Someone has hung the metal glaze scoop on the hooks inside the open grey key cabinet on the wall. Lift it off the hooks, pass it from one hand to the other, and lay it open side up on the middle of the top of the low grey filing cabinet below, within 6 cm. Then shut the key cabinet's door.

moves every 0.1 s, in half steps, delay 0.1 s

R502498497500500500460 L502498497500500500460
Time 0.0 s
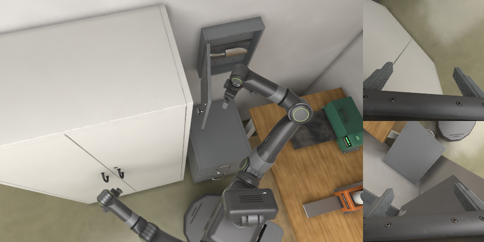C569 R563794392500600500448500415110e627757359 L410906281500600500448500414110e465873238

R506500512507494498460 L500498500500500503460
R511502535516486492460 L496496505500502507460
R522500551523478485500 L494494508497504510500
R536498556528472479500 L495492511498504513500
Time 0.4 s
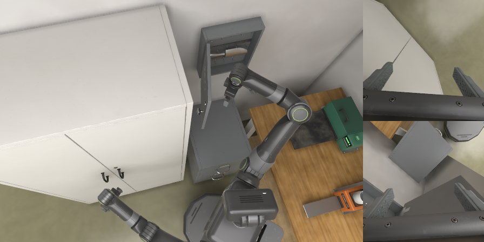C569 R565795398504600508455509411110e626756359 L409905282496600499448498415109e466873239

R539494566531468475500 L496490509498504513460
R531492583533466475500 L496488509498504513472
R521492600535468479500 L493488510498502513500
R510492614534468480460 L491488508498502513500
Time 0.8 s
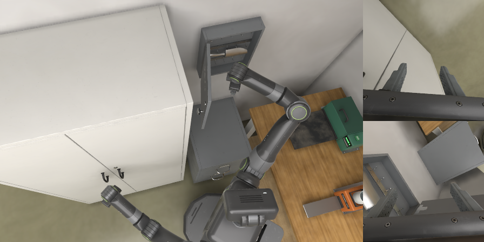C569 R571794412515594530477533408096e626758361 L408904285488599498446491416060e468874241

R504494622531468481500 L491488508498504513500
R504494622531470481500 L492488507498504513500
R507500605527476483500 L495488504499502512500
R509506579519484487500 L498488503500502510500
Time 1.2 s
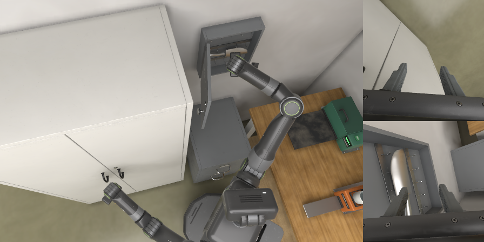C569 R572793442518580557508557418056e621759365 L406901287477597496445483418059e470875244

R508506546510490493500 L497490500500502507500
R505502516 L498496499
R501498498 L500498497499500502500
R500498493503500500500
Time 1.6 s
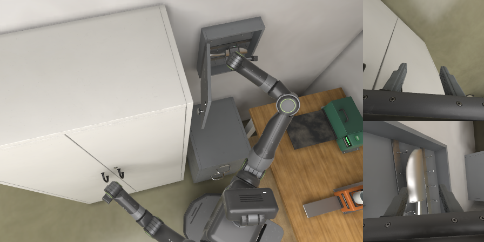C569 R574794452519576563516561422056e619761368 L405900288473596496445481419059e471875245

hold
hold
R502498497
hold
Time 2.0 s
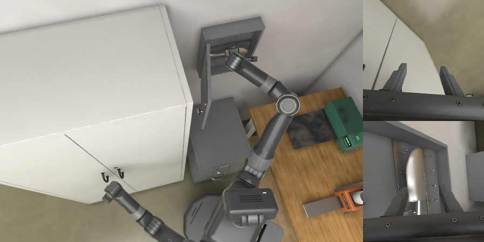C569 R573794451519575564516562423056e619761368 L405900288472596495445480419059e471875245

hold
L502498494
hold
L502498494
hold
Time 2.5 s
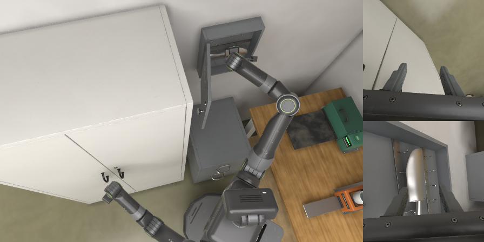C569 R573794451519575564516562423056e619761368 L405900288472596495445480419059e471875245

hold
R503514517
R502530541
R505540551
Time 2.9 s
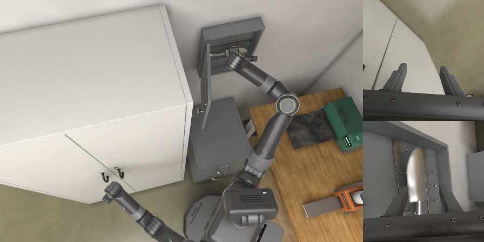C569 R573795453519575564516562423056e618761369 L405900288472596495445480419059e471875245

R508540546
R510538537
R511532528
R509516512
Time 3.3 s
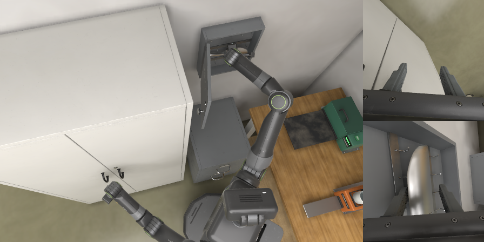C569 R574805464519575563516561423056e612763372 L405900288472596495445480419059e471875245

hold
R502496491
R502498491499500502460
R502498494499500502460
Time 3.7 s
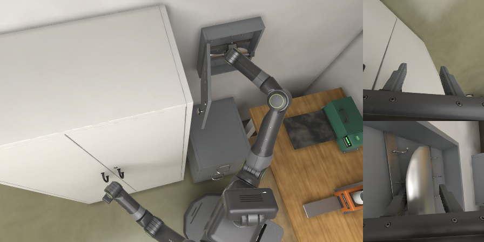C569 R575807467519575564516562423056e611763373 L405900288472596495445480419059e471875245

R504498495500500500460
hold
hold
R502498494500500500460
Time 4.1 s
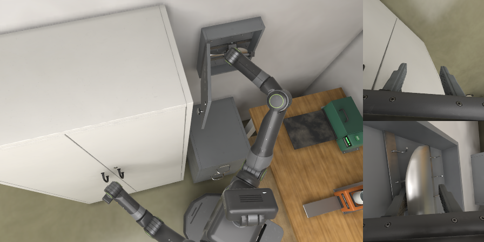C569 R575807467518575563516561423047e611764373 L405900288472596495445480419059e471875245

R502498491500500500490
R502498491503500500490
R503498492503500500490
hold
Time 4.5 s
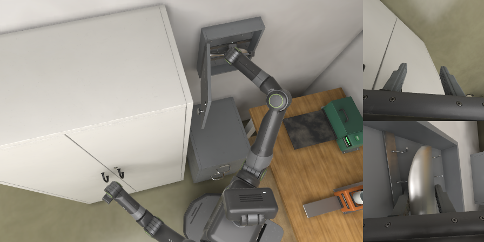C569 R575807467518576563515561422040e611763373 L405900288472596495445480419059e471875245

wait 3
R502506487501504506500
R500514480498508513500
R499520474496512519500
R498522469497514520500
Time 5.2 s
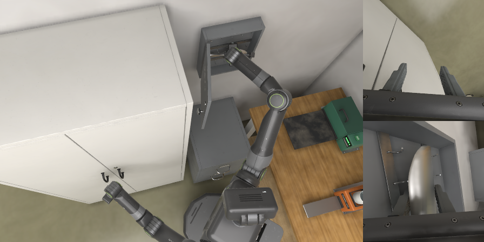C569 R575808466517577561511560421040e612764374 L405900288472596495445480419059e471875245

R497526463496518522500
R495528456494518525500
R492528457492518524500 L500498493
R491528458492518524500
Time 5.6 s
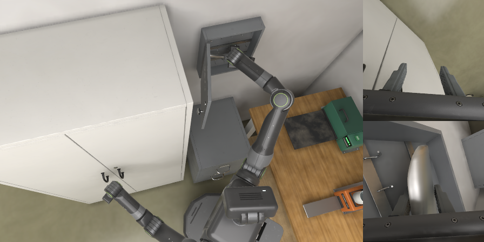C569 R574814463510582556492557418039e617768375 L405900288472596495445480419059e471876245

R489524457494518525500
R488520456496518522490
R488516459497516518500
R490510463497510515500
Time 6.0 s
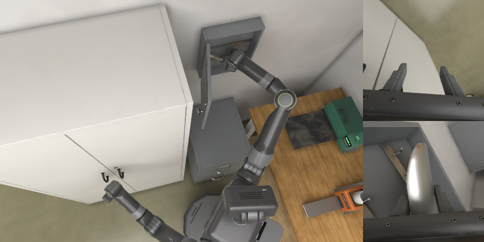C569 R572819460503586551476550417038e622773376 L405900289472596495445480419059e471876244

R493502465491504508500
R499498467486496505500
R500496470483492503490
R501494471482490501490
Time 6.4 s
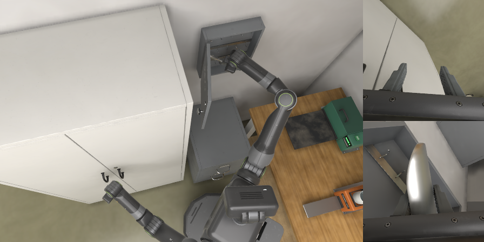C569 R571821457497590543469540414035e623773377 L405900288472596495445480419059e471876244

R501492471482490501490
R501492471480490503490
R501490471480490503490 L502498491
R502490474484492501490
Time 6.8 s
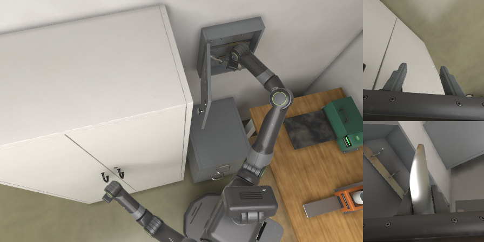C569 R570821456492596527477524406027e615769376 L405900289472596495445480419059e471876244

R501492476493496502490
R501492476499500502490
R502494477502502501490
R501494478503502500490
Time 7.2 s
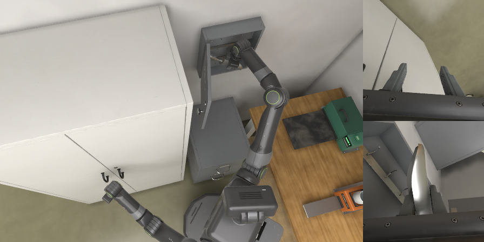C569 R571820455490598518482516403022e610767377 L405900288472596495445480419059e471876244

hold
hold
R500494473500504500500
R500494470494504501500
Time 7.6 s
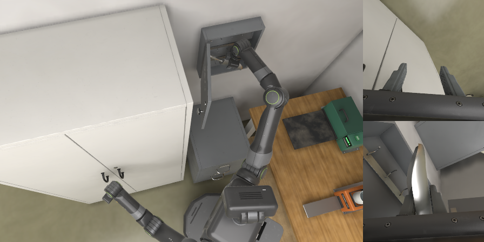C569 R571820455490598518482516403022e610767377 L405900288472596495445480419059e471876244

R500494470493504502500
R499492467494504501500
R499492467494504501500
R499492467494504501500
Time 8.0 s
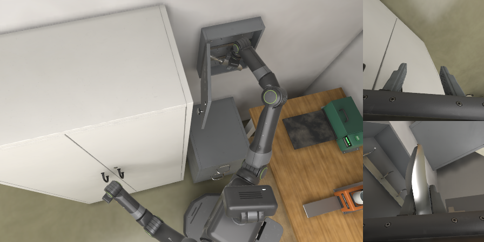C569 R570820454490599512481510402021e608767377 L405900289472596495445480419059e471876244

hold
hold
R501490471503504500500
R503492465503510500500
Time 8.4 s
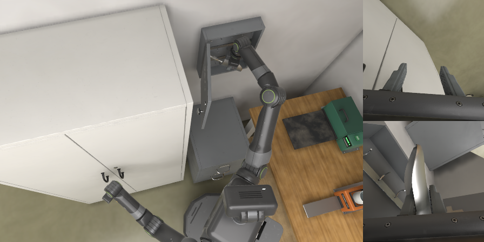C569 R570821453489599509481507402021e607767377 L405900289472596495445480419059e471876244

R504494458503516500500
R506492452502520497500 L503496490
R507486453502520494500
R512480457500514490500
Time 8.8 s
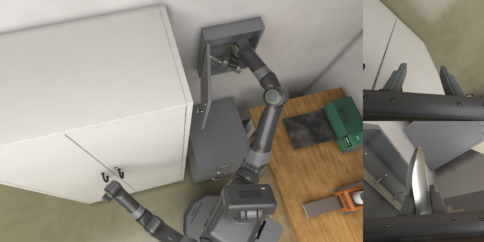C569 R570821451491599510473507404022e611767376 L405900289473596495445480419059e471876244

R514476461499510487500
R509480467500508490500
hold
R503486472
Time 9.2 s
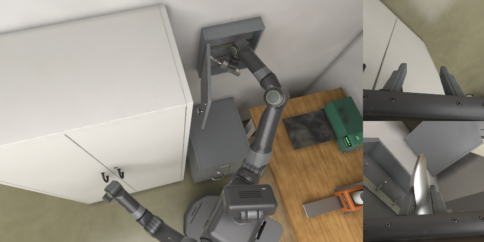C569 R572820448498600509467507406023e610766376 L405900289472596495445480419059e471876244

R503486472
R503488475503504500510 L502498491
R503490482501504498509
R500492490501502498500
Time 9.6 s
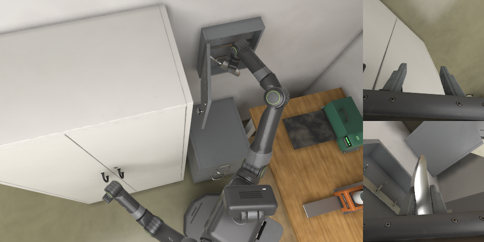C569 R572819448498600509467508406023e610766376 L405900288472596495445480419059e471876244

R497498490499498504500
R494506488492492511500
R491516488487488515500
R489522487485486517500
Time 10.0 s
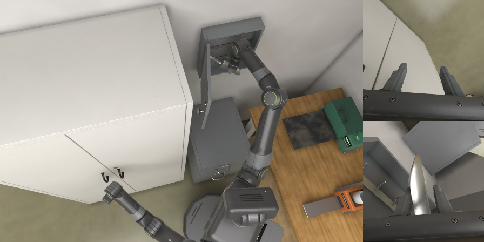C569 R572819448494600506470504405035e607766377 L406900287472596495445480419059e471876244

R489520487488486516500
R494514488489488515500
R498508489
R500502490498498503500
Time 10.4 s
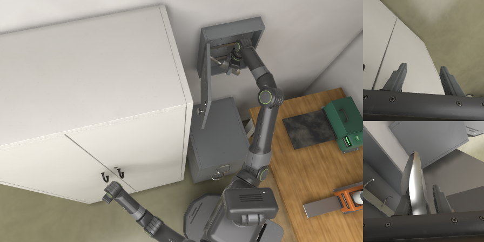C569 R570823448484599497479493403033e604770380 L405900288473596495445480419059e471875245

hold
R502498491500500500467 L502498494
hold
hold
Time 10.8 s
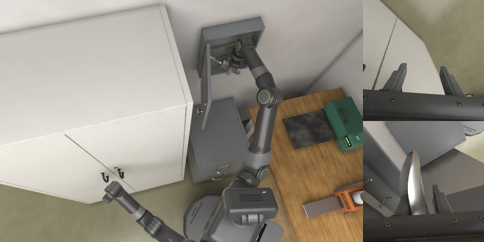C569 R569824448481598494481490402033e604770380 L405900288472596495445480419059e471875245

hold
L501498496
hold
hold
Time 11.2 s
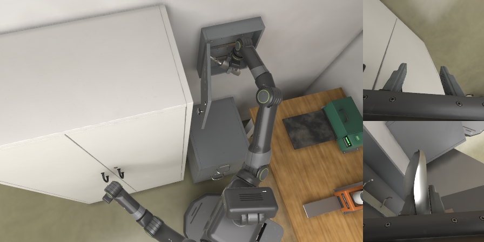C569 R569824448481598494481490402018e604770380 L405900288472596495445480419059e471875245

hold
R501496488
hold
hold
R497498483503506500500
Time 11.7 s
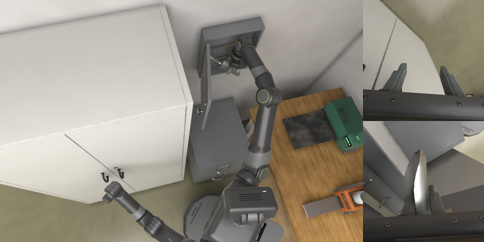C569 R569824448481598493482489402018e603771380 L405900288472596495445480419059e471876245

R493500475499510502500
R491502468498512503500
R489500465498514503500
R488498466498514503500
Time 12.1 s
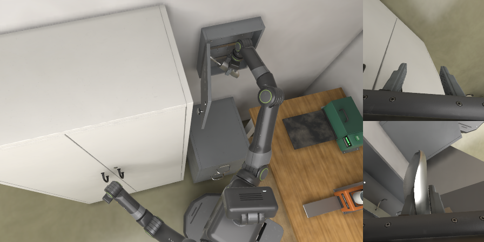C569 R568825445478597491478486404018e606770380 L405900288472596495445480419059e471876245

R490496470498512503500
R495494476499508502500
hold
hold
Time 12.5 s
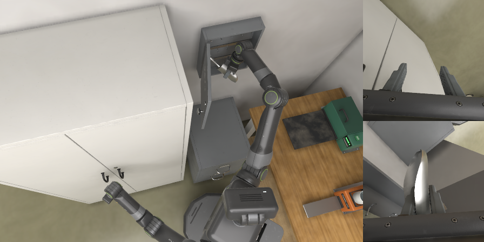C569 R566825440475596489470481406018e610770379 L406899287472596495445480419059e471876245

R502500501
R505498496 L499498502500500503500
R524490478500496500500 L496488499499502512500
R538484461497492500500 L488476499496504522500
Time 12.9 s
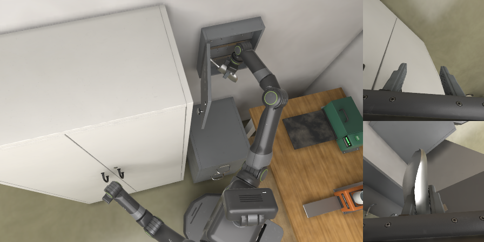C569 R565825441475596490470482406018e611771379 L405900288472596495445480419059e471875245

R539486454500488500500 L484466501496506529500
R529492457503484500500 L482464504498510533500
R518492466500484503500 L480464507500514534500
R511490471495484504500 L478464506501516536500
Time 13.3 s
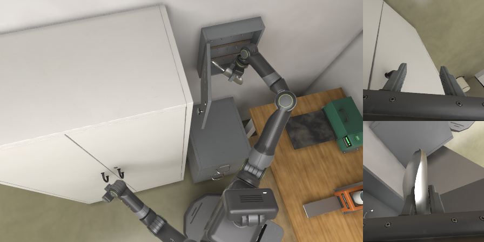C569 R572823434476596488478483404018e626780379 L402893289453588495447467422059e475878247

R512480474490482507500 L476462505502518534500
R518464476488480513500 L480460503501516533500
R521444481492482521500 L483456503500514534500
R522428491501484526500 L486454505500512537500
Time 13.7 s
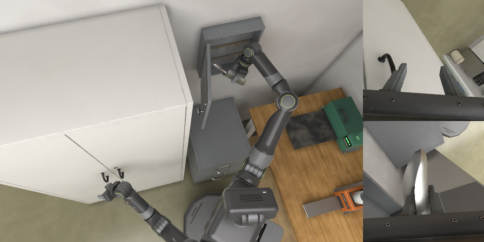C569 R575819431472594478492475403018e627781379 L397885291432573503448454429059e481882246

R520418500508486526500 L487452508499510539500
R516414502514488525500 L487450508497508538500
R516414502519492524500 L486450505498506536500
R516416502523494522500 L486448505498504536500
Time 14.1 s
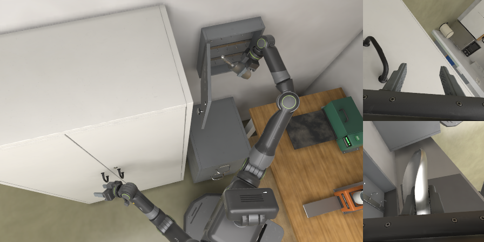C569 R579802432457588478508480402018e626777377 L394875293415551508457439433059e486886247

R522420501523496522500 L491444506497504538500
R524422501523498522500 L494444508496504539500
R530426500525498523500 L496444509497506538500
R531428498525498523500 L498442509497506538500
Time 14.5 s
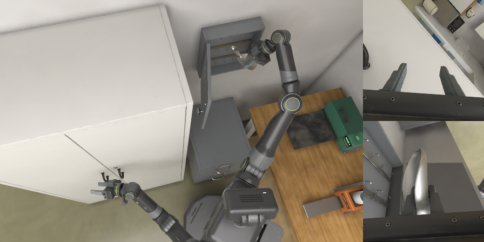C569 R583784433443582492513499401018e627773374 L391863295404526510474427436059e491888248

R534432495522500524500 L501442508496506536500
R534438495522502524500 L503446510496508536500
R535444496522500524500 L503446510494512538500
R536450494521498525500 L506446509494512535500
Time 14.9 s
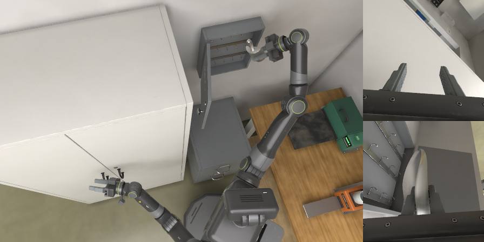C569 R590769434429571505511519402018e631773372 L391851298401499515492421440059e493889248

R532458494518498526500 L508446509492512534500
R527468497518496526500 L510446510492514534500
R518476499517492527500 L511448508492516534500
R507482498515490526500 L511448505492516534500
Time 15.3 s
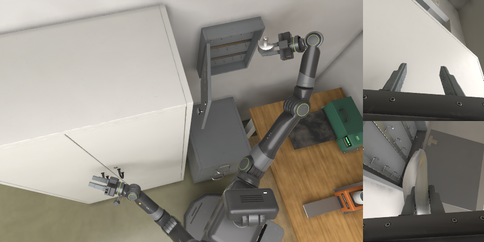C569 R597759435417554513508535407018e635777372 L393839301407474525508417444059e492890246

R490490497515486523500 L512448504491516533500
R475494497515482521500 L513448502489516532500
R460494493514478518500e476542537 L516448499489516532500
R448494489515476516500e471534536 L518448499489516532500
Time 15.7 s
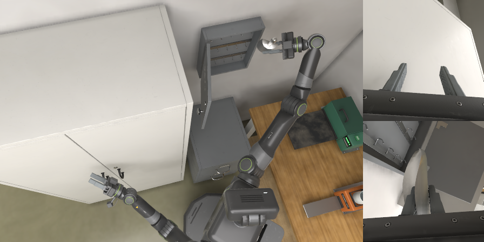C569 R596757436407536509510547412018e635785377 L395828303420455539522417449059e487890241

R442492487514476515500 L520446497489516532500
R442494485513478512500 L520446497489516529500
R437488481517480510500e456522532 L521446495489514529500
R431484479518480509500 L524444495490514530500
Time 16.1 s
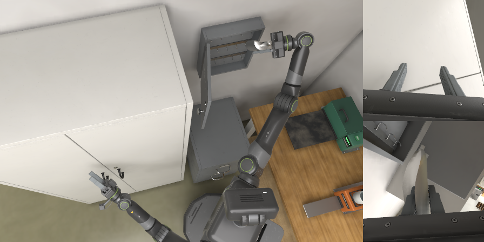C569 R585756435404526497518556419018e629791383 L398819304435443550534419452059e480888234

R423478476518480509500 L525438496489514532500
R419474472521480508500 L524434498488514533500
R420468471524482508500 L527432497488512533500
R423464470525486506500 L530430497486512532500
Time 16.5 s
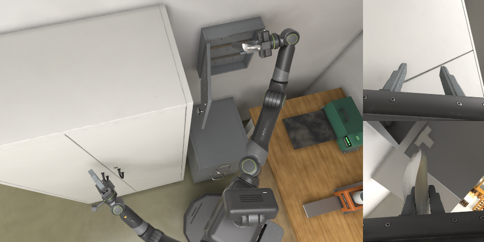C569 R567751431404521484526570434018e616794390 L403805304458435563549425455059e471882229

R425458470525490506500 L531426498485512534500
R427454471524494505500 L532422501485512534500
R430448471524498505500 L535418503485512534500
R431444472524500505500 L537416507484510533500
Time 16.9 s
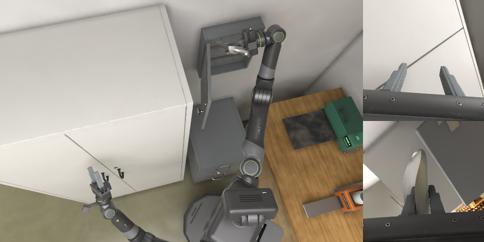C569 R552744426404521480528581449018e601790393 L409791305478434572562433458059e460872226

R436440473524502505500 L540414510482508531500
R440438471524506505500 L545410510482508531500
R445436470523508502500 L549408511480506530500
R446432468523510499500 L554406515479506529500
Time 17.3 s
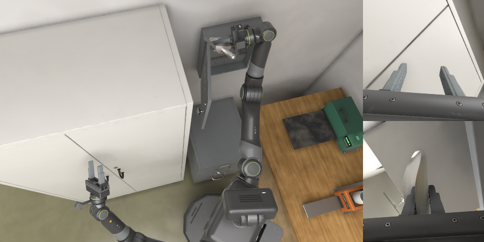C569 R535731420403521485525591466018e587782392 L418770308501443582575446461059e450856227

R449432465521512498500 L558408515477504528500
R450434463521514498500 L561412515477502525500
R452436460521514495500 L564414515475500524500
R453438456522514491500 L567416517473500523500
